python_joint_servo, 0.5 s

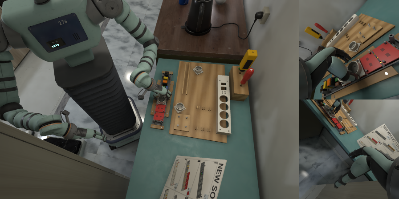R joints 34 29 -38 101 75 -82 12, 439 -50 109, 0 0 -100, 47 88 0, 81, tips 13 -10 103, 18 89 104, 3 90 105. L joints 4 33 -23 118 49 -141 146, 350 329 54, 0 0 -100, -38 -92 0, 51, tips 12 -7 105, 18 -70 105, 3 -71 105. Torso joints 369. Base. Camera 769 163 819, -50 12 -86, 38 92 -9
right.servo_j([0.599, 0.498, -0.664, 1.768, 1.304, -1.432, 0.217])
right.gripper.move(0.081)
right.move_thumb(0.013, -0.010, 0.103)
right.move_index(0.018, 0.089, 0.104)
right.move_middle(0.003, 0.090, 0.105)
left.servo_j([0.073, 0.581, -0.397, 2.066, 0.857, -2.458, 2.552])
left.gripper.move(0.051)
left.move_thumb(0.012, -0.007, 0.105)
left.move_index(0.018, -0.070, 0.105)
left.move_middle(0.003, -0.071, 0.105)
torso.move(0.369)
base.move(0.000, 0.000, 0.000)

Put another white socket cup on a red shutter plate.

right.servo_j([0.599, 0.498, -0.665, 1.767, 1.303, -1.431, 0.216])
left.servo_j([0.060, 0.486, -0.295, 2.124, 0.870, -2.586, 2.498])
left.move_index(0.018, -0.071, 0.105)
left.move_middle(0.004, -0.071, 0.105)
